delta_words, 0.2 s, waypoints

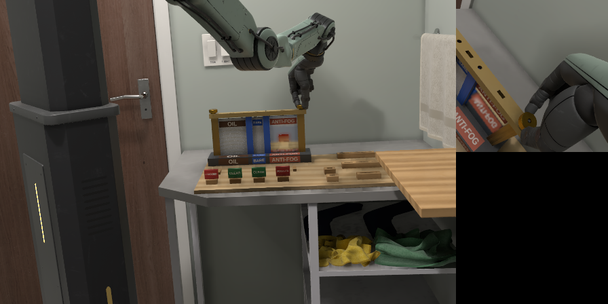R 215 247 1689, 1 100 0, -25 0 97, 8, tips 14 36 148, 22 73 150, 8 54 84, -13 50 75. Base. Camera 444, -2 23 97, 100 7 0

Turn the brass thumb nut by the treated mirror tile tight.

R right 1 up 1 tipaway 0 close 8t508504499i499498499m500500499r500500500 B500500500
